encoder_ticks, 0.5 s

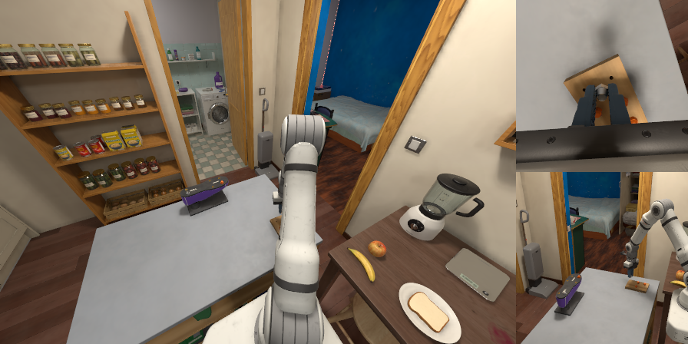R joints 33 38 112 0 29 -10, 472 -272 80, 0 0 -100, -40 -92 0, 15. Torso joints 606. Base. Camera 1 110 791, 71 -36 -61, -45 -89 0
2429,2484,3325,2051,2382,1933,15,606,0,0,2048

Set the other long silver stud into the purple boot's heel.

2270,2424,3260,2053,2508,1552,0,606,0,0,2048
